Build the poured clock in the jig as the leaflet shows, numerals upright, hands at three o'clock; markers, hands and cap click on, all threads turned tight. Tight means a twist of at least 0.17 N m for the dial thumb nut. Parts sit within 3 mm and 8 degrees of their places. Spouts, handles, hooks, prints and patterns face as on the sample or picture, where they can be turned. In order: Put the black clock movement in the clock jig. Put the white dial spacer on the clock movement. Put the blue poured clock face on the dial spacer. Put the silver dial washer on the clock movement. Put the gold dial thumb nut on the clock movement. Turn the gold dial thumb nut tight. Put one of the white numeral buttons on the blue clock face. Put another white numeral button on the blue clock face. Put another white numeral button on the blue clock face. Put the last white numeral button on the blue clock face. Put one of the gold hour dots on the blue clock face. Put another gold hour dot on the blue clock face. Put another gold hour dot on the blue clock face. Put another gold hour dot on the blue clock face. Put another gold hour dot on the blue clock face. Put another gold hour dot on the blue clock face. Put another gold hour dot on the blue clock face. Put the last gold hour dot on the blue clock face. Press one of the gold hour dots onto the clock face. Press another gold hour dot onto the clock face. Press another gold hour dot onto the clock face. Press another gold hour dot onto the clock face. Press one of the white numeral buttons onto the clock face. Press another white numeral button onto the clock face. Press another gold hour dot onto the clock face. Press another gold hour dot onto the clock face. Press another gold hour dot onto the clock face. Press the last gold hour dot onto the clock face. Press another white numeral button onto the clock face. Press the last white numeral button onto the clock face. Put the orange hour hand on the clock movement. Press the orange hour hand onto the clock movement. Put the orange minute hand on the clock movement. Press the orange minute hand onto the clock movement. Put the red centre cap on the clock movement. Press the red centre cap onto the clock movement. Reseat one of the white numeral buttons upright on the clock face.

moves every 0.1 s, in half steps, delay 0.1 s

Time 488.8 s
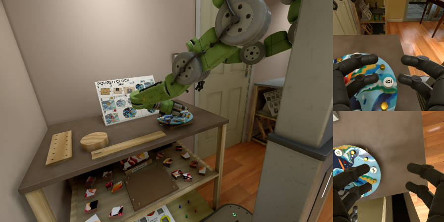C520 R537554480498600506596500527060t518462638i518538638m482538638r482462638e598504428 L521572439585538537540500409033t518526630i518477631m482476631r482524631e520512371

L506534501
L502530498
L502522498
L502512498500500500500
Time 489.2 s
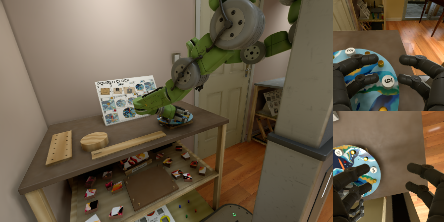C520 R537554480498600506596501527060t518462638i518538638m482538638r482462638e598503428 L523579440585538537540500408030t518523631i518477631m482477631r482523630e520516373

hold
hold
Lt500498500i500503500m500503500r500497500
Lt500496500i500505500m500505500r500495500
Li500505500
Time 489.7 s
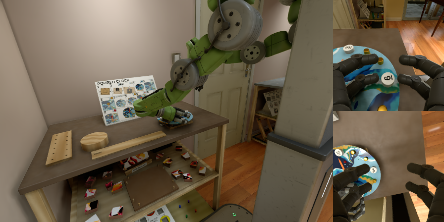C520 R537554480498600506596500527060t518462638i518538638m482538638r482462638e598503428 L523581439585538537540500408030t518523630i518477631m482477630r482523630e519516373

Lt500497500i500505500m500505500r500495500
Lt500497500i500503500
Lt500502500i500501500m500501500r500499500
Lt500498498i500506497m500507497r500493497
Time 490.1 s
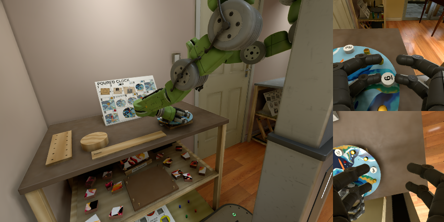C520 R537554480498600506596500527060t518462638i518538638m482538638r482462638e598503428 L523581439585538537540500408019t518518631i518483631m482482631r482518631e519516373

Lt500493495i500514492m500515492r500486492
Lt500489493i500518489m500519488r500481488
L500500498t500493496i500511493m500517490r500484490
L498500498t500504504i500489506m500500501r500501501
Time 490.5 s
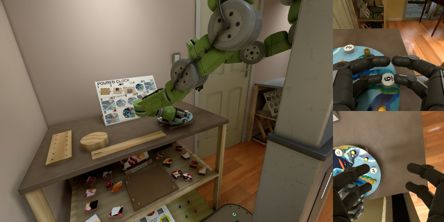C520 R537554480498600506596500527060t518462638i518538638m482538638r482462638e598503428 L523581439585538537540500408000t518511625i518497623m482484629r482516629e519516373

L497498496r500501502
L497498496r500501502
Lt500502502m500501500
Li500498501
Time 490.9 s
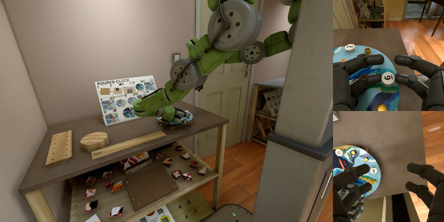C520 R537554480498600506596500527060t518462638i518538638m482538638r482462638e598503428 L522581439585538537540500408016t518516630i518485630m482482631r482518631e519516373

Lr500498500
Lm500502500
Lt500503500i500497500m500500499r500501500
Lt500508500i500493500m500494499r500507499
Lt500507500i500493500m500493499r500508499
Lm500494499r500506499
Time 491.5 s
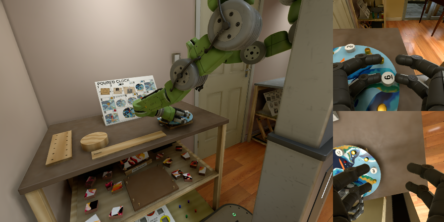C520 R537554480498600506596500527060t518462638i518538638m482538638r482462638e598503428 L522581439585538537540500408022t518519631i518481630m482481631r482519631e519516373

Lm500498500r500502500
hold
Lr500499500
L500486498
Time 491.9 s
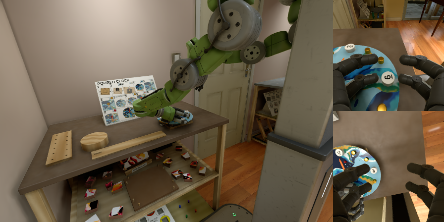C520 R537554480498600506596500527060t518462638i518538638m482538638r482462638e598503428 L522581439585538537540500408032t518524631i518476631m482476631r482525631e519516373

L497472496t500502500i500498500m500498500r500502500
L491460491500498502500t500507500i500493500m500494500r500506500
L483452484500494502500t500503500i500497500m500497500r500502500
L471450482500494502500t500506500i500493500m500493500r500506500
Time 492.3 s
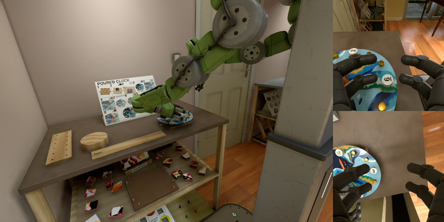C520 R537554480498600506596500527060t518462638i518538638m482538638r482462638e598503428 L520574438584539538541500409039t518528631i518473631m482473631r482527631e520514371

L461450484498494502500t500507506i500490508m500490508r500510508
L456452488498494500500t500508507
L454454491500494500500
L461462494500496502500
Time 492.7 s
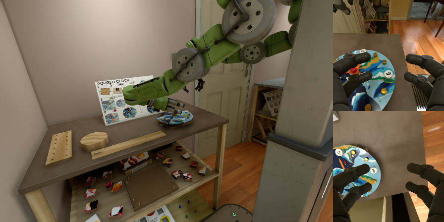C520 R537554480498600506596500527060t518462638i518538638m482538638r482462638e598503428 L512564435581540542546500411057t518536637i518463638m482463638r482537638e520509369

L473474494498496502500t500501501
L487486496500498500500
hold
Lt500501500
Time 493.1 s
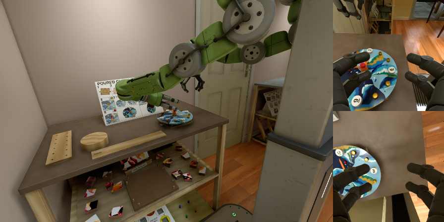C520 R537554480498600506596500527060t518462638i518538638m482538638r482462638e598503428 L506559434580541544548500412059t518537638i518462639m482462639r482538639e518506369

hold
hold
hold
hold
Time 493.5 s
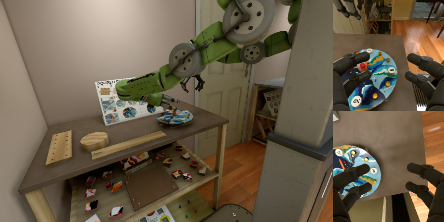C520 R537554480498600506596500527060t518462638i518538638m482538638r482462638e598503428 L506559434580541544548500412060t518538638i518462639m482462639r482538639e518506370

hold
hold
hold
hold
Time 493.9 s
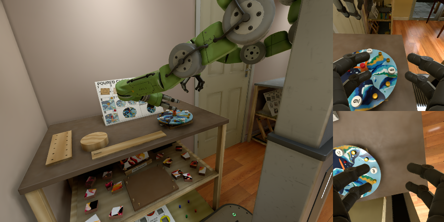C520 R537554480498600506596500527060t518462638i518538638m482538638r482462638e598503428 L506559434580541544548500412060t518538638i518462639m482462639r482538639e518506370

done
